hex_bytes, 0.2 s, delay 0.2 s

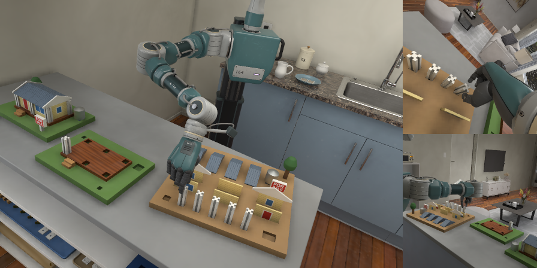R 40 578 638, 0 100 0, -33 0 -94, 19, tips 15 23 124, 15 70 126, 7 43 74, -10 40 66, -22 39 59. Base. Camera 1538, 8 53 85, 99 -15 0

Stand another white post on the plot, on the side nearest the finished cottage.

80480184E800800800E497FF82C8008017BB801800800800800800800800800800800800800
